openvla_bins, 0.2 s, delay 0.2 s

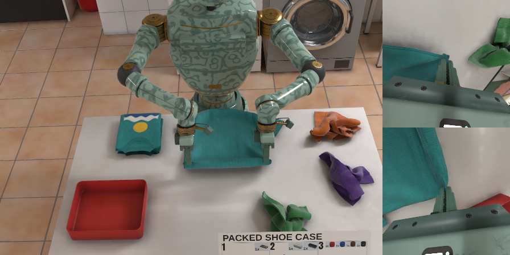R -9 126 1836, 6 90 43, -6 43 -90, 3. L 276 116 1815, 5 90 43, -6 43 -90, 3. Base. Camera 1455, -8 -71 -71

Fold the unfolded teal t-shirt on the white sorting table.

129 147 126 131 128 128 2 128 146 125 131 129 127 0 128 128 128
